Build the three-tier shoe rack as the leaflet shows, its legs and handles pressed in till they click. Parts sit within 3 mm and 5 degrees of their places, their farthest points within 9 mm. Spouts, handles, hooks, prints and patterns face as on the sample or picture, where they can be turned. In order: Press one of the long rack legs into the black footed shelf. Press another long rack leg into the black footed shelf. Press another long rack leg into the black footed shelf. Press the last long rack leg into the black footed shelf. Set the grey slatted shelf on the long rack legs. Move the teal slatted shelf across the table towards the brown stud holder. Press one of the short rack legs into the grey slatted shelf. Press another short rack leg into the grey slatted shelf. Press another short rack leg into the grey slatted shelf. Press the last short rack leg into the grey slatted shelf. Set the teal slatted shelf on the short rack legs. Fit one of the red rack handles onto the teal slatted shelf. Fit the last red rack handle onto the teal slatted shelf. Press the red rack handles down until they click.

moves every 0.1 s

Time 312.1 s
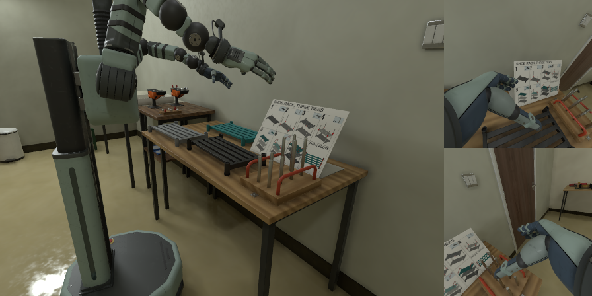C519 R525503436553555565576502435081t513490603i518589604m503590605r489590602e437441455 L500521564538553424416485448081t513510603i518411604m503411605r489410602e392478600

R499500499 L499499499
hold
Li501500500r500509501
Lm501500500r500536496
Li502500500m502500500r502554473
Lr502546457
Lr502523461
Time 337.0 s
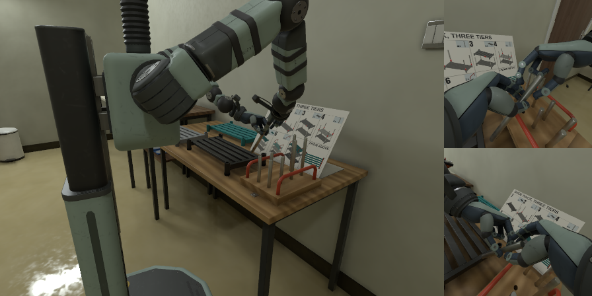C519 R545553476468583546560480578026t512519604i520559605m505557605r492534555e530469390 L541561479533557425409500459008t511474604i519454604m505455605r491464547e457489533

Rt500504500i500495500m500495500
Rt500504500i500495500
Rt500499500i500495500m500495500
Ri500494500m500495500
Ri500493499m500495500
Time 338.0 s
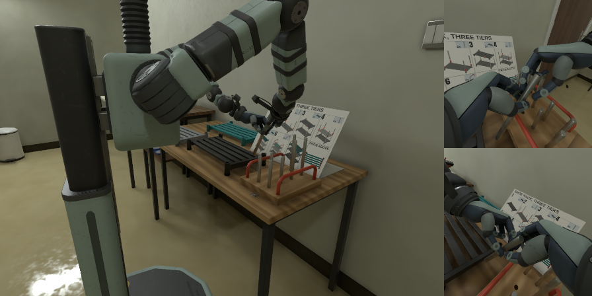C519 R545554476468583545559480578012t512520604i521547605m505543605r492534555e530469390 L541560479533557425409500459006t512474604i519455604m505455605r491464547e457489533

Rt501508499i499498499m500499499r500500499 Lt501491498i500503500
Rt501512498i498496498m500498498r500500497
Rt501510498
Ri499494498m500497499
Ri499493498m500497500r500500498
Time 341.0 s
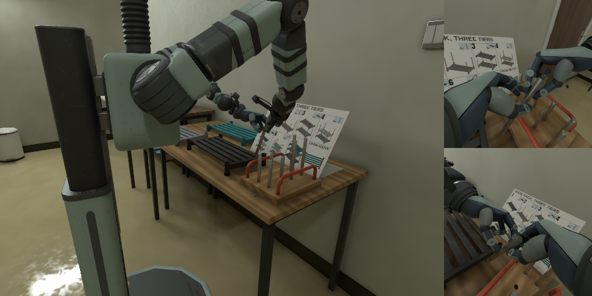C519 R545554476468583545559481578003t512526604i521545606m505539604r492535549e530469390 L540558482533557425409500459028t513481604i520441605m505441605r492466555e454487534

L491486518
Rt503505499 L491485518
L493488514
L495491508
L497496503
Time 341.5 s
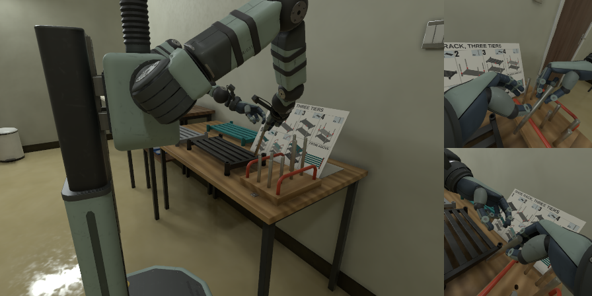C519 R544554476468583545559481578004t513526604i521545606m505539604r492535549e530469390 L536552490533557425409500459028t513481604i520441605m505441605r492466555e445484536

hold
hold
L500499499
hold
hold
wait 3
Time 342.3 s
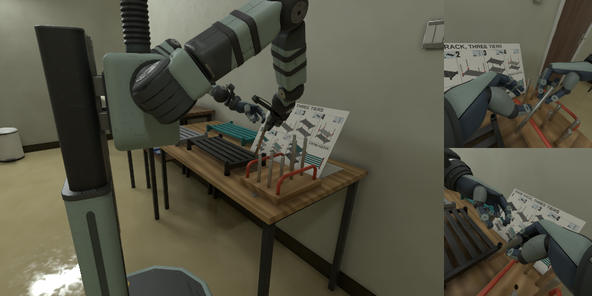C519 R544554476468583545559481578004t514526604i521545606m505539604r492535549e530469390 L536552490533557425409500459028t513481604i520441605m505441605r492466555e444484536

B500500504
B500501516
B500502534
B500503551
B500503560
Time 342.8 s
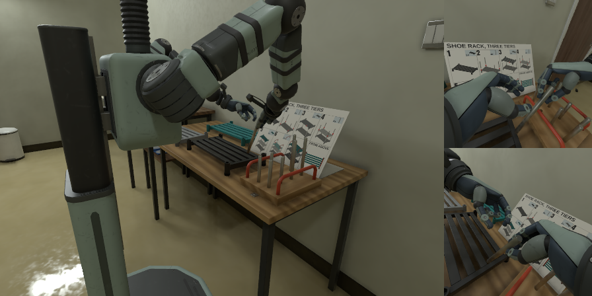C519 R537554489463583541550481584004t514526604i521545606m505539604r492535549e531469400 L527552502542557429414500449028t513481604i520441605m505441605r492466555e433484537

B500503561
B499503554
B499503542
B500501524
hold
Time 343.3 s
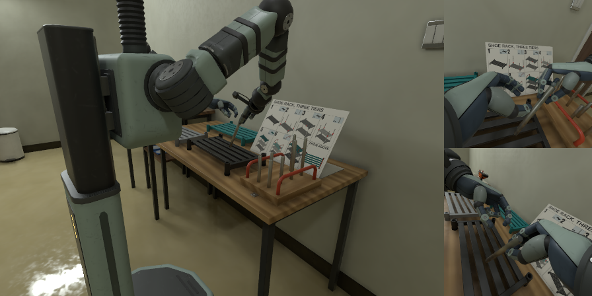C519 R522554505457583535537481591004t514526604i521545606m505539604r492535549e531469418 L511552517552557436423500437028t513481604i520441605m505441605r492466555e410484537

hold
hold
hold
hold
hold
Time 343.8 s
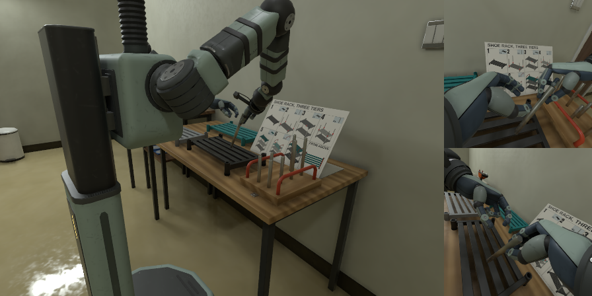C519 R523554505457583535537481591004t514526604i521545606m505539604r492535549e531469418 L511552516552557436423500437028t513481604i520441605m505441605r492466555e411484537

hold
hold
R506499500498502499500
R512498502495505497500
R519497504493507495500
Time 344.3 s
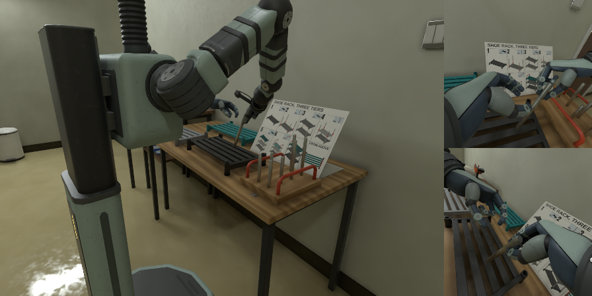C519 R527554505461586533541484590004t514526604i521545606m505539604r492535549e530468419 L512552516552557436423500437028t513481604i520441605m505441605r492466555e411484537

R523497504491509495500
R526496505490510494500
R528496505490510494500
R527496505490510494500
R525497505490510494500
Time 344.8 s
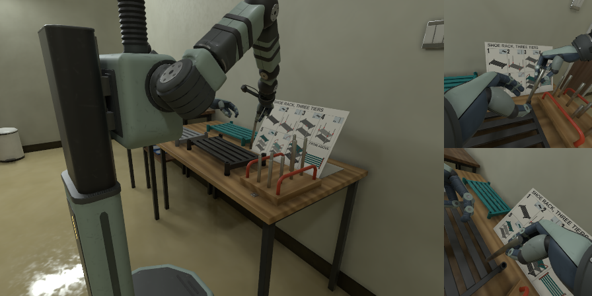C519 R542552508475594522556495583004t514526604i521545606m505539604r492535549e523465424 L512552516552557436423500437028t513481604i520441605m505441605r492466555e411484537

R522497505491509495500
R519497504493507496500
R516498503494506496500
R513499502495505496500t501505499
R507499500
